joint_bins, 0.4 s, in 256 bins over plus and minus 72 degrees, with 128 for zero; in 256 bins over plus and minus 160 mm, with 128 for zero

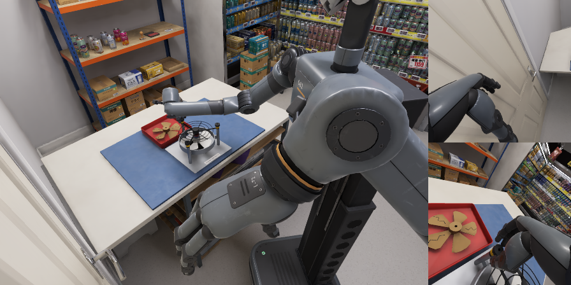R joints 24 29 -1 67 -7 -103 105, 532 -539 168, 0 -1 -100, -39 -92 1, 31, tips 17 23 124, 26 71 125, 6 70 124, -13 40 66. L joints -5 88 50 121 94 -98 28, 431 417 615, 0 0 -100, -100 0 0, 96, tips 17 13 122, 29 -106 123, 6 -107 125, -18 -107 121. Torso joints 863. Base. Camera 459 601 946, -6 -76 -65, -99 12 -5

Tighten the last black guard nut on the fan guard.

100 143 125 161 146 167 73 82 128 128 128 128 128 128 128 128 128 128 128 128 128 128 127 128 128 129 128 255 128 128 128 128 128 128 128 128 128 128 128 128 128 128 128 128
